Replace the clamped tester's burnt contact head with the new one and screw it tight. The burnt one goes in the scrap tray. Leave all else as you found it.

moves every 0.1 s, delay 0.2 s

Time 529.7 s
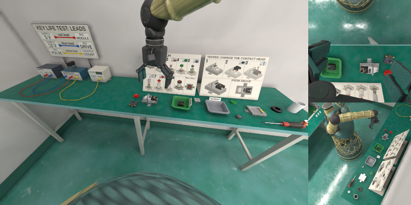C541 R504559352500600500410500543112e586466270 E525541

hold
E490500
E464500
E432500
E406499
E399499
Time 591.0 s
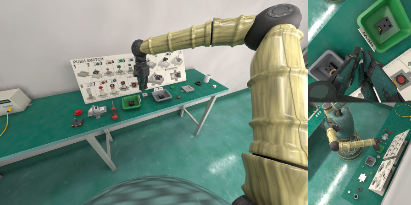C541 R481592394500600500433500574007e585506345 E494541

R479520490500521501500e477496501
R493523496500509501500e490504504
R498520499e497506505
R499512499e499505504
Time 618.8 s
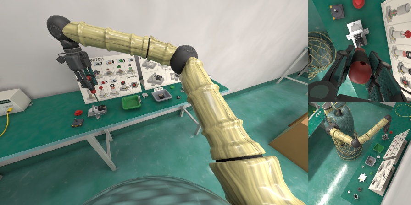C541 R420569370502600500522500598030e536538361 E494541

hold
R501501500
R501503500
R501506500
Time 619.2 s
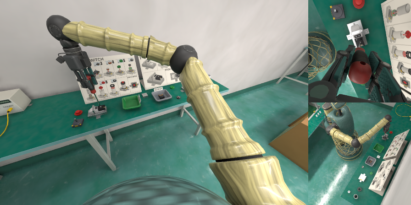C541 R420569369502600500522500597030e536538361 E494541

R500508499500501500500
R500506500500508500500e500504501
R500506500500517499500e500502500
R499506500499532499500e501498499
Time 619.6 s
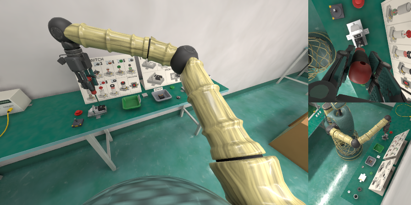C541 R420570370501600500527499596031e536538362 E494541

R500506500500545500500e502492498
R500506500500550500500e503492498
R499506500500551499500e502491497
R499506500500551499500e502488496
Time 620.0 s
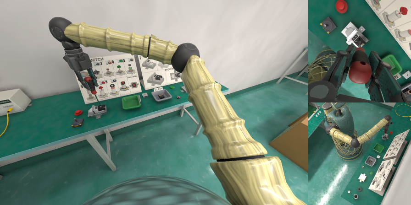C541 R420570370501600498577500564031e537535361 E494541

R499506500500552499500e502486495
R499506500500552499500e502487495
R499506500500552499500e502487495
R499506500501553499500e502485494
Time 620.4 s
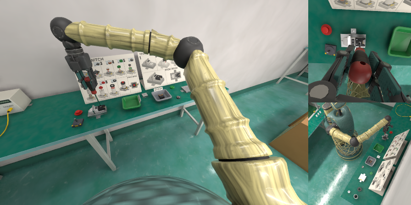C541 R419570369500600497600500493031e538529359 E494541

R499506500501554499500e502485494
R500506500500554499500e502484493
R500506501500554500500e502482492
R500506501500554500500e501482491
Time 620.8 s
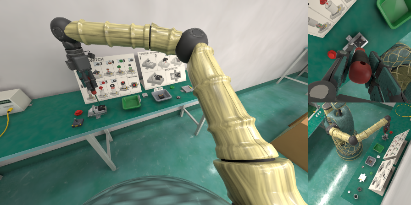C541 R419570369498600498564500423031e540522356 E494541

R500506501500554499500e499481489
R500506501500554499500e498480488
R500506500500554499500e497479487
R500506500500554499500e496478486
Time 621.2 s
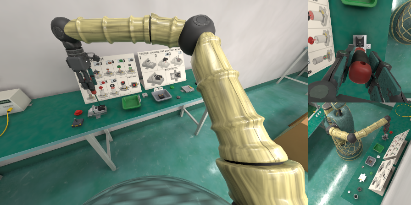C541 R419570369497600500489499401031e540513351 E494541

R500506500500555499500e495478485
R500506500500556499500e493477483
R500506500501556499500e491476481
R500506500501556499500e489476480
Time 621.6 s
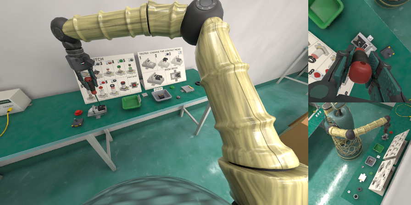C541 R419570369497600501419498441031e538503345 E494541

R500506500500556499500e487476478
R500505501500557499500e485476476
R500505500501557498500e483477475
R500505500501557498500e481477473
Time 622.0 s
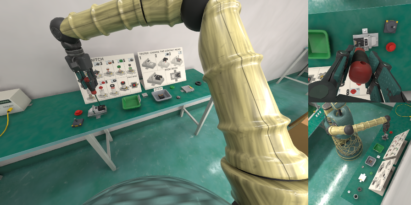C541 R419570369498600501402498521031e534493336 E494541

R500505500501558499500e480478472
R500505501500559499500e479480471
R500504501500560499500e477481469
R500504500501560499500e476483468
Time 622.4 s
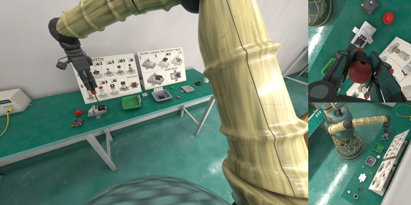C541 R419571369500600501453500588031e527484324 E494541

R501504500501558499500e476484468
R501504500501539499500e482490477
R500504500501516499500e490496490
hold
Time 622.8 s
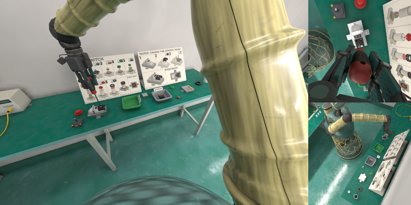C541 R419571369501600499528500596030e519477313 E494541

hold
R501498500501495500500
R501494500501487500500
R501493500500469500500e515506516
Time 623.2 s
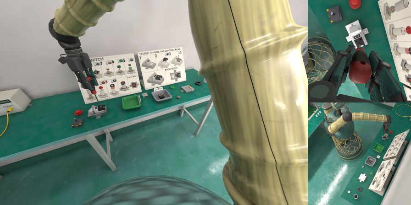C541 R419570369501600500525500597030e519477312 E494541

R500496499500451500500e520513528
R500500501500443500500e521518532
R500501500499441500500
R499500500499441500500e517522530
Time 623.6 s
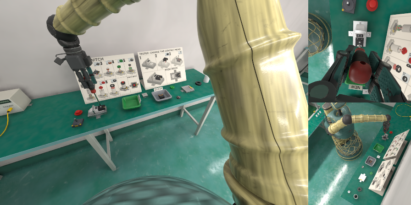C541 R419569369501600501464499593030e526482321 E494541

R499500500500441499500e516524530
R500501500500442499500
R500501500499444500500e512524524
R499500499499444500500e510525524
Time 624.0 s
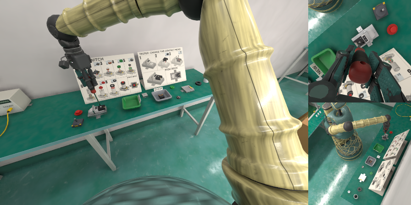C541 R419569369500600502405500531030e533491334 E494541

R499500500500444500500e508525522
R499500499500445499500
R500501499500446499500e505523518
R500500499500446500500
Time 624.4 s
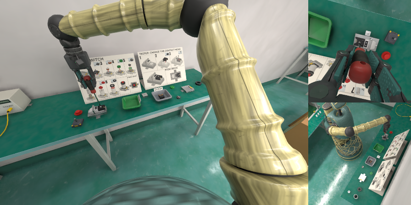C541 R419569369499600501414500449030e537501343 E494541

R500501500499446500500e504524516
R500500499499446499500e502525515
R499500499500446499500
R499500500500447500500e500520512
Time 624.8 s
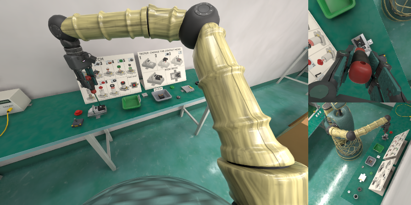C541 R419569369499600500479499402030e539512350 E494541

R500500499499447500500
R500501500499446500500e500521511
R500500499500447500500e499521510
R500500499500448500500
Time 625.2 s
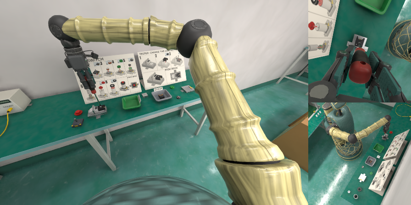C541 R419569369499600499556499417030e539521355 E494541

R500500500500449500500e498516507
R500499500500449500500e497517507
R500501500500449499500e497516506
R500500499500449499500e497514505
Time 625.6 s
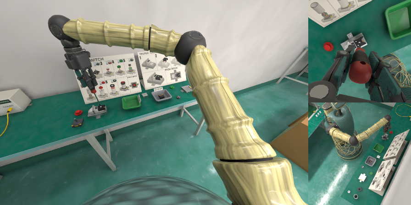C541 R420569369500600499598500481030e538528358 E494541

R500500499500449500500e498514505
R500500500500448500500e498513504
R500500500500448500500e497513504
R500499500500449499500e497513504
